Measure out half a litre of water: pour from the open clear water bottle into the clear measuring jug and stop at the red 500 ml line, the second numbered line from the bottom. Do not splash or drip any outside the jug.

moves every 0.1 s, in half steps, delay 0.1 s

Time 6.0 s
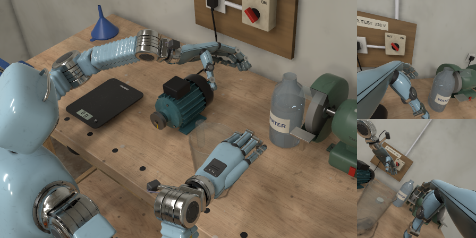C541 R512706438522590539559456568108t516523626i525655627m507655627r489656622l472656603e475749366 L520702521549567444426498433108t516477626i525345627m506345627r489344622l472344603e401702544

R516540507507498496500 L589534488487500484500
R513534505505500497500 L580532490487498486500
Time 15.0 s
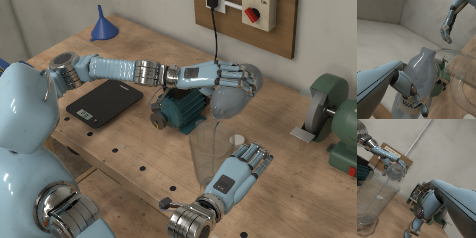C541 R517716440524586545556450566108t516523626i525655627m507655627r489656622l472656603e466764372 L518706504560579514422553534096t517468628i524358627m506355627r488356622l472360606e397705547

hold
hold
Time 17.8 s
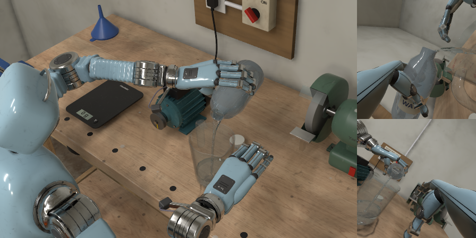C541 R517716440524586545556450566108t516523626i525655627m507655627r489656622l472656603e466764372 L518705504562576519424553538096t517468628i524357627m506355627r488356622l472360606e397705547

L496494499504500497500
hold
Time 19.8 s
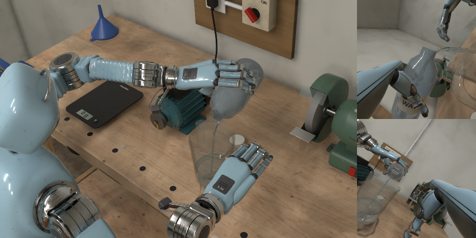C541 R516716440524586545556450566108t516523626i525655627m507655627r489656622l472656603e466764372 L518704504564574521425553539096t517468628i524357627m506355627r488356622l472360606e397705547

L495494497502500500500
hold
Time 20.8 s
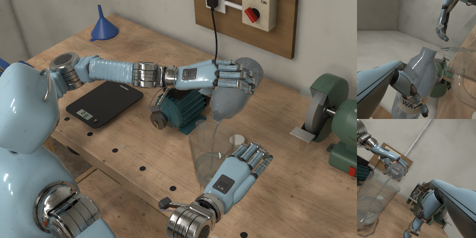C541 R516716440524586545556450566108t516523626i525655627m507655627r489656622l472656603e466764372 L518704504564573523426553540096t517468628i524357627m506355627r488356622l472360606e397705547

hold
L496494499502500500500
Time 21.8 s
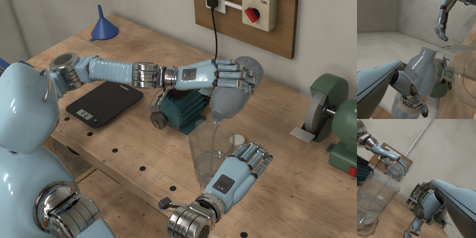C541 R516716440524586545556450566108t516523626i525655627m507655627r489656622l472656603e466764372 L518703504566571525426553542096t517468628i524357627m506355627r488356622l472360606e397705547

L498496498
L498496498502500500500
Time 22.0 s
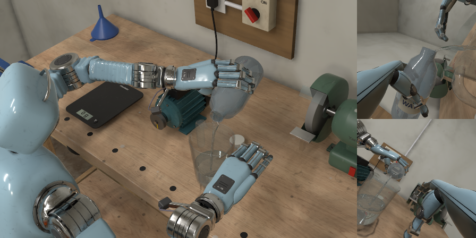C541 R516716440524586545556450566108t516523626i525655627m507655627r489656622l472656603e466764372 L518703504566571525427553542096t517468628i524357627m506355627r488356622l472360606e397705547

hold
hold
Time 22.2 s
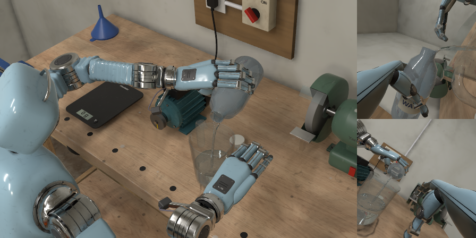C541 R516716440524586545556450566108t516523626i525655627m507655627r489656622l472656603e466764372 L518703504566571525427553542096t517468628i524357627m506355627r488356622l472360606e397705547

hold
L496494501502500498500
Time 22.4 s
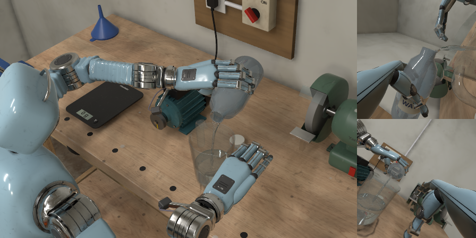C541 R516716440524586545556450566108t516523626i525655627m507655627r489656622l472656603e466764372 L518703504566571525427553542096t517468628i524357627m506355627r488356622l472360606e397705547

L496494499504500497500
hold
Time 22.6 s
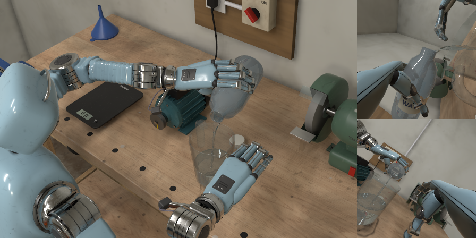C541 R516716440524586545556450566108t516523626i525655627m507655627r489656622l472656603e466764372 L518703504566570526427553543096t517468628i524357627m506355627r488356622l472360606e397706547

hold
hold
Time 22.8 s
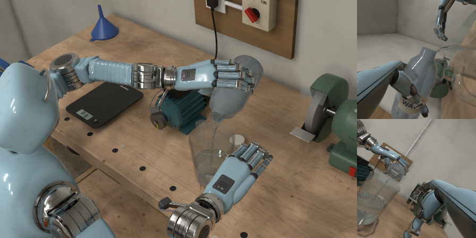C541 R516716440524586545556450566108t516523626i525655627m507655627r489656622l472656603e466764372 L518703504567570526427553543096t517468628i524357627m506355627r488356622l472360606e397706547

hold
hold
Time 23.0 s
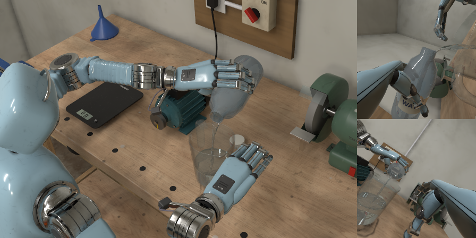C541 R516716440524586545556450566108t516523626i525655627m507655627r489656622l472656603e466764372 L518703504567570526427553543096t517468628i524357627m506355627r488356622l472360606e397706547

hold
hold
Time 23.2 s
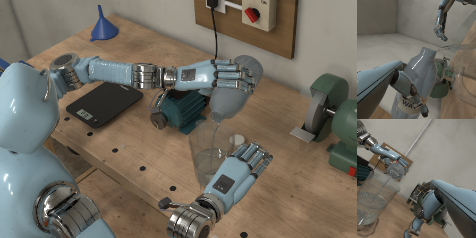C541 R516716440524586545556450566108t516523626i525655627m507655627r489656622l472656603e466764372 L518703504567570526427553543096t517468628i524357627m506355627r488356622l472360606e397706547

hold
hold
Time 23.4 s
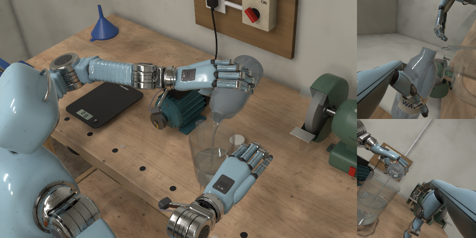C541 R516716440524586545556450566108t516523626i525655627m507655627r489656622l472656603e466764372 L518703504566570526427553543096t517468628i524357627m506355627r488356622l472360606e397706547

hold
hold
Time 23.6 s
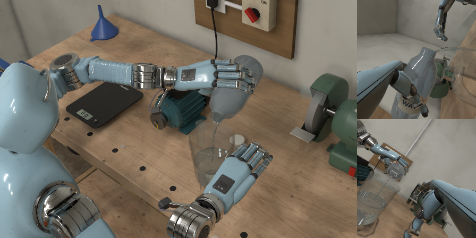C541 R516716440524586545556450566108t516523626i525655627m507655627r489656622l472656603e466764372 L518703504566570526427553543096t517468628i524357627m506355627r488356622l472360606e397706547

hold
hold
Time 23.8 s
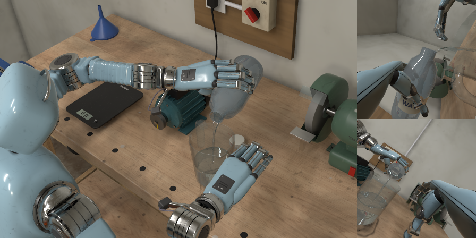C541 R516716440524586545556450566108t516523626i525655627m507655627r489656622l472656603e466764372 L518703504566570526427553543096t517468628i524357627m506355627r488356622l472360606e397706547

hold
hold
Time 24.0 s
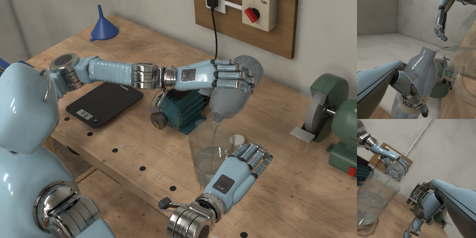C541 R516716440524586545556450566108t516523626i525655627m507655627r489656622l472656603e466764372 L518703504567570526427553543096t517468628i524357627m506355627r488356622l472360606e397706547

hold
hold
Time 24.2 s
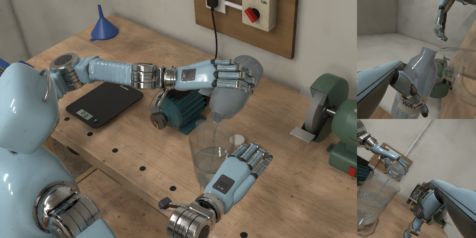C541 R516716440524586545556450566108t516523626i525655627m507655627r489656622l472656603e466764372 L518703504566570526427553543096t517468628i524357627m506355627r488356622l472360606e397706547

hold
hold
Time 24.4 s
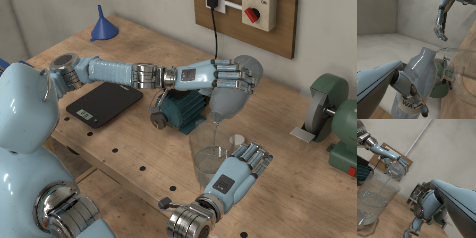C541 R516716440524586545556450566108t516523626i525655627m507655627r489656622l472656603e466764372 L518703504566570526427553543096t517468628i524357627m506355627r488356622l472360606e397706547

hold
hold
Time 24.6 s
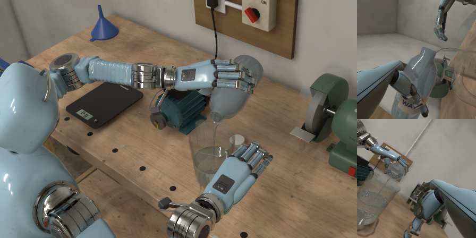C541 R516716440524586545556450566108t516523626i525655627m507655627r489656622l472656603e466764372 L518703504566570526427553543096t517468628i524357627m506355627r488356622l472360606e397706547

L498500500495500503500
L500504502487500507500e500490500
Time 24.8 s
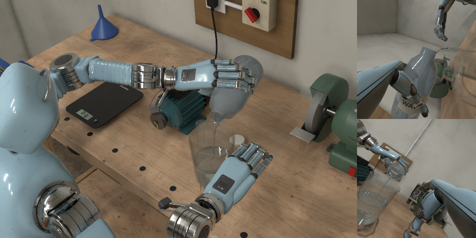C541 R516716440524586545556450566108t516523626i525655627m507655627r489656622l472656603e466764372 L518703504566570526427553543096t517468628i524357627m506355627r488356622l472360606e397706547

L500506502480500510500
L498508502474500513500
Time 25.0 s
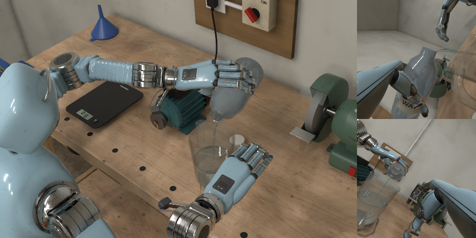C541 R516716440524586545556450566108t516523626i525655627m507655627r489656622l472656603e466764372 L518704504564574521425553539096t517468628i524357627m506355627r488356622l472360606e397705547

L498512500473500516500
L498512500469500516500
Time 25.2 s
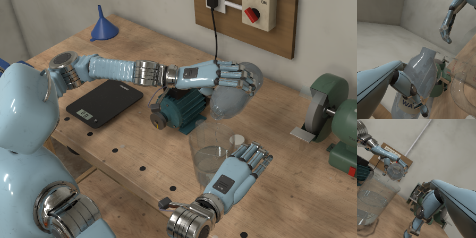C541 R516716440524586545556450566108t516523626i525655627m507655627r489656622l472656603e466764372 L518707504558581511421553532096t517468628i524357627m506355627r488356622l472360606e397704547

L498506500467500517500
L499500504469500518500
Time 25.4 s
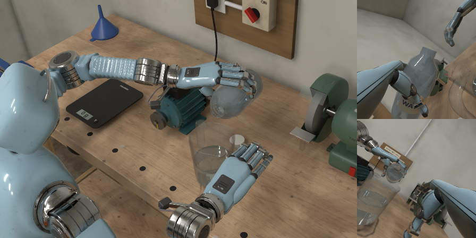C541 R516716440524586545556450566108t516523626i525655627m507655627r489656622l472656603e466764372 L518708503554584502419552527096t517468628i524357627m506355627r488356622l472360606e397704547

L502488508469500518500
L507476513469500516500e505468493
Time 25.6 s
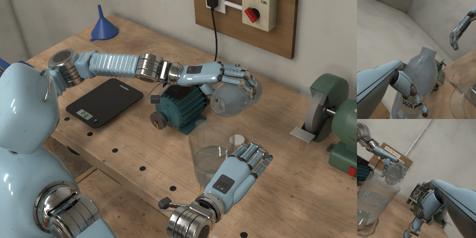C541 R516716440524586545556450566108t516523626i525655627m507655627r489656622l472656603e466764372 L518709503547588491415548521096t517468628i524357627m506355627r488356622l472360606e397702547

L513476514470494512500e507482493
L519482513469490508500e513498491
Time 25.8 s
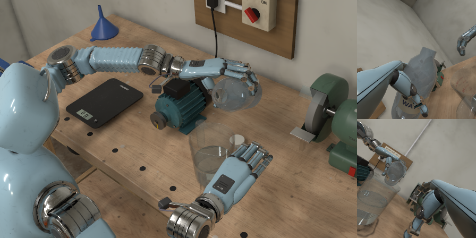C541 R516716440524586545556450566108t516523626i525655627m507655627r489656622l472656603e466764372 L519705505542588478411545512096t517468628i524357627m506355627r488356622l472360606e398698546

L525494511469484508500e518506488
L526498509471480506500e520512488
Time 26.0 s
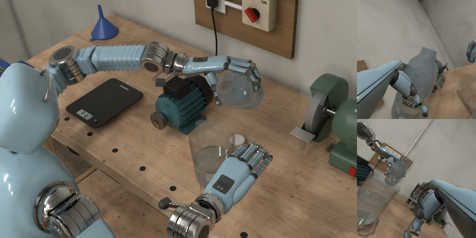C541 R516716440524586545556450566108t516523626i525655627m507655627r489656622l472656603e466764372 L522705506540587469409542501095t517468628i524357627m506355627r488356622l472360606e400699545

L528502507470478504500e520518488
L530506506470478504500e524522485
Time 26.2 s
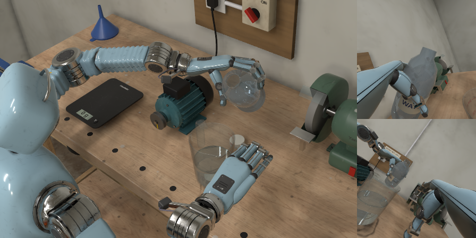C541 R516716440524586545556450566108t516523626i525655627m507655627r489656622l472656603e466764372 L524705506540584464409540492095t517468628i524357627m506355627r488356622l472360606e401699544

L528504507472480504500e523520483
L528502507472480504500e523520481
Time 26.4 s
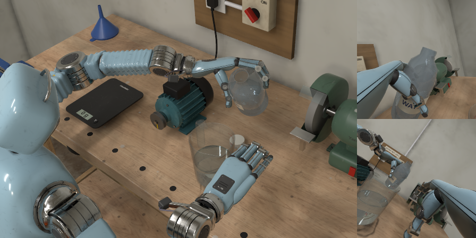C541 R516716440524586545556450566108t516523626i525655627m507655627r489656622l472656603e466764372 L528706507542579456409536478095t516468628i524357627m506354627r488356622l472360606e405703541

L530502506472478502500e526520478
L530508506472478504500e530522476
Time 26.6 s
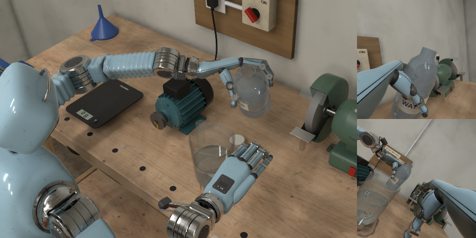C541 R516716440524586545556450566108t516523626i525655627m507655627r489656622l472656603e466764372 L531706507544576452410532469095t516468628i524357627m506355627r488356622l472360606e406704540

L534510505470478504500e529518474
L536512507470478504500
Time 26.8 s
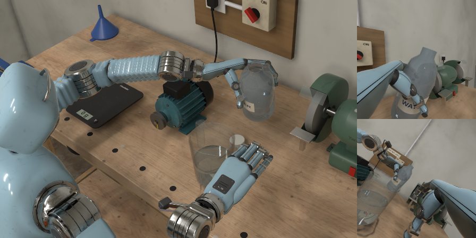C541 R516716440524586545556450566108t516523626i525655627m507655627r489656622l472656603e466764372 L535708508547571447413526458095t516468628i524357627m506354627r488356622l472360606e410706538

L538514507472480504500
L540514506472480504500
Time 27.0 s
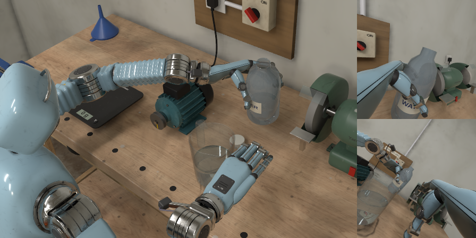C541 R516716440524586545556450566108t516523626i525655627m507655627r489656622l472656603e466764372 L539709508550565443416519449095t516468628i524357627m506354627r488356622l472360606e413708534

L540518504472480504500
L540520498474480503500
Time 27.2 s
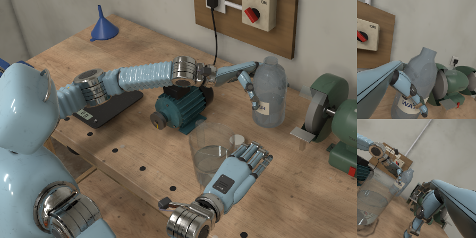C541 R516716440524586545556450566108t516523626i525655627m507655627r489656622l472656603e466764372 L545712509554558439421510439095t516468628i524357627m506354627r488356622l472360606e419710528

L536532487482486504500
L532542477492492502500
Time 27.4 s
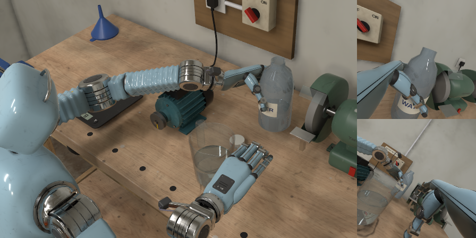C541 R516716440524586545556450566108t516523626i525655627m507655627r489656622l472656603e466764372 L549714508556554438424504435095t516468628i524357627m506354627r488356622l472360606e421711525

L524540477498496500500
L514528479
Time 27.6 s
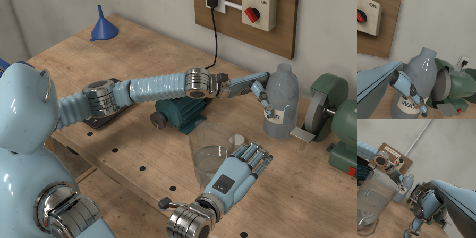C541 R516716440524586545556450566108t516523626i525655627m507655627r489656622l472656603e466764372 L553719506557553437425502433095t516468628i524357627m506354627r488356622l472360606e424712520

L506516489
L501510496
